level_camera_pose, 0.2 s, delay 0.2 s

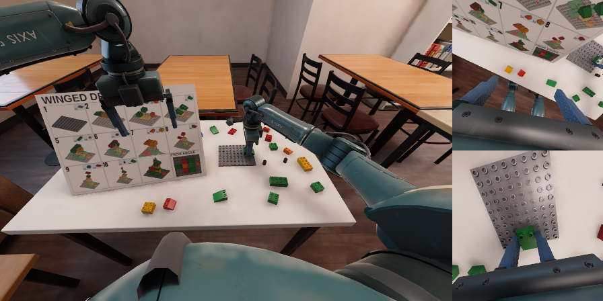R 98 468 498, 1 100 0, -2 1 100, 30. L -193 227 326, 0 100 0, 96 0 28, 110. Base. Head -16 44. Camera 504, 0 69 72, 100 0 0
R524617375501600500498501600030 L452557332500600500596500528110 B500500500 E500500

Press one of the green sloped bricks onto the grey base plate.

R525619375501600500498500600000
